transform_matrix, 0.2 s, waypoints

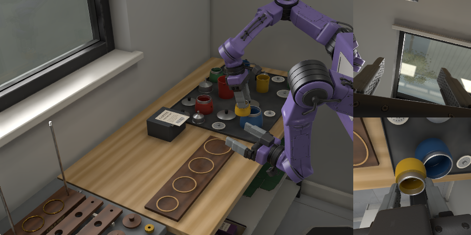R 416 -219 142, -25 10 -96, -41 -91 1, 46. L 463 67 184, 76 -63 14, 64 77 0, 94. Camera 592 1180 940, 5 -85 -52, -100 -3 -5
right matrix: 0.880 -0.406 -0.247 0.416 -0.394 -0.914 0.098 -0.219 -0.265 0.011 -0.964 0.142; gripper: 0.046
left matrix: 0.106 0.640 0.761 0.463 -0.088 0.768 -0.634 0.067 -0.990 0.000 0.138 0.184; gripper: 0.094

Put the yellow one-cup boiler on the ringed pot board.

right matrix: 0.893 -0.381 -0.240 0.460 -0.368 -0.924 0.098 -0.169 -0.259 0.000 -0.966 0.124; gripper: 0.036
left matrix: 0.106 0.641 0.760 0.463 -0.088 0.768 -0.635 0.067 -0.990 0.000 0.138 0.184
